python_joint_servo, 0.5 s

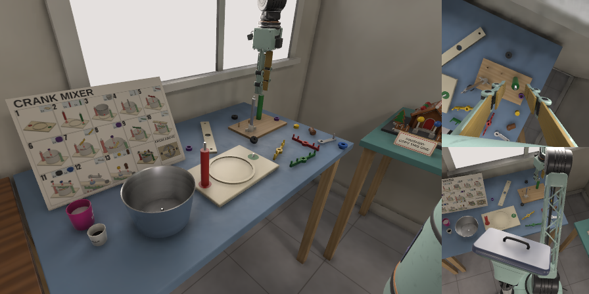R joints 1 46 88 0 47 -35, 897 -19 171, 0 0 -100, 56 -83 0, 57. Torso joints 150. Base. Camera -10 607 488, 78 -37 -51, -41 -91 3
arm.servo_j([0.021, 0.797, 1.533, -0.005, 0.814, -0.608])
arm.gripper.move(0.057)
torso.move(0.150)
base.move(0.000, 0.000, 0.000)

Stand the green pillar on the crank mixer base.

arm.servo_j([0.022, 0.837, 1.554, -0.005, 0.750, -0.604])
